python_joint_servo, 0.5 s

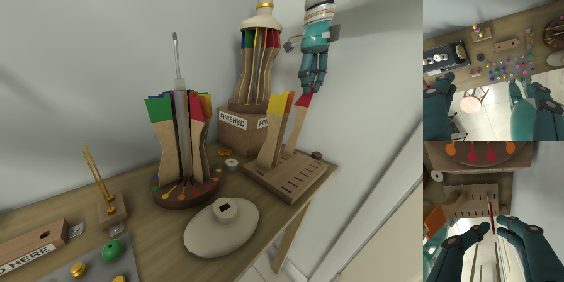R joints 94 76 -81 74 -81 96 -89, 509 -433 1009, -12 -10 -99, 30 -95 6, 10, tips 0 -14 145, 12 13 146, -12 13 146. L joints 93 97 -54 121 -64 102 -39, 340 322 1127, 1 0 -100, 0 -100 0, 126, tips 0 75 145, 12 -74 147, -12 -74 147. Torso joints 474. Base. Head -19 27. Camera 194 -30 1055, 84 -29 -45, -32 -95 0
right.servo_j([1.644, 1.318, -1.405, 1.294, -1.422, 1.679, -1.551])
right.gripper.move(0.010)
right.move_thumb(0.000, -0.014, 0.145)
right.move_index(0.012, 0.013, 0.146)
right.move_middle(-0.012, 0.013, 0.146)
left.servo_j([1.628, 1.697, -0.945, 2.110, -1.111, 1.780, -0.683])
left.gripper.move(0.126)
left.move_thumb(0.000, 0.075, 0.145)
left.move_index(0.012, -0.074, 0.147)
left.move_middle(-0.012, -0.074, 0.147)
torso.move(0.474)
base.move(0.000, 0.000, 0.000)
head.move(-0.330, 0.471)

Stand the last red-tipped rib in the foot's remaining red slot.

right.servo_j([1.643, 1.317, -1.404, 1.295, -1.423, 1.678, -1.549])
right.gripper.move(0.001)
right.move_thumb(0.000, -0.010, 0.145)
right.move_index(0.012, 0.007, 0.146)
right.move_middle(-0.012, 0.009, 0.146)
head.move(-0.329, 0.469)
